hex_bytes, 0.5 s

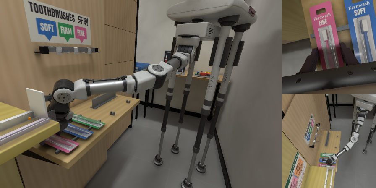R -335 360 438, -40 91 8, 37 8 93, 55. Base. Camera 1120, 2 33 94, 100 -7 0

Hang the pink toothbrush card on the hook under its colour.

8168097177FF81C7FD878800800800
